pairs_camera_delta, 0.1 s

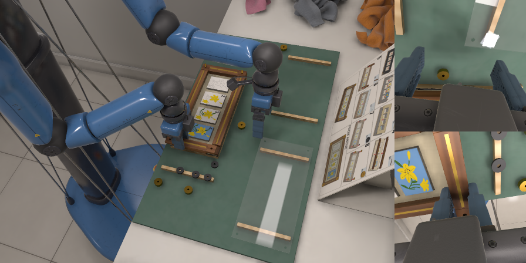R -46 26 1205, 11 57 82, -33 79 -51, 24. L 186 -30 1213, 5 69 72, -33 70 -64, 94. Base. Camera 1074, -11 -57 -82

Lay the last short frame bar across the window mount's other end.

R: position x=+0 y=+0 z=+0 rotation rx=+0.2 ry=+0.1 rz=-0.1 grip=-24 | L: position x=+26 y=+41 z=-27 rotation rx=-2.0 ry=-0.1 rz=+0.4 | base forward=+0 left=+0 turn_left=+0.0
